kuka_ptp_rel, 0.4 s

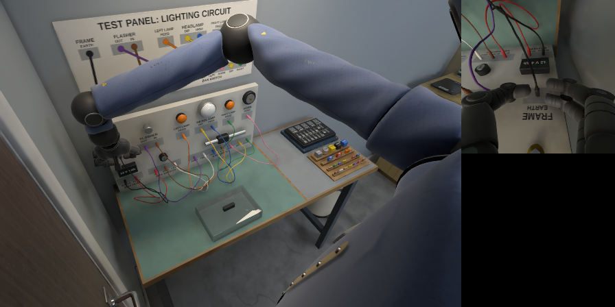R joints 96 1 -112 80 -73 -22 97, 922 120 217, 51 -15 -85, 30 95 1, 24, tips 0 -24 159, 15 22 160, -15 22 160. Torso joints 881. Base. Camera 110 247 912, 57 -47 -68, -62 -79 3

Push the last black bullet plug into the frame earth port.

PTP_REL {A1 5.35, A2 -0.29, A3 -2.90, A4 6.74, A5 0.78, A6 6.57, A7 5.92}
GRIP(39.7)
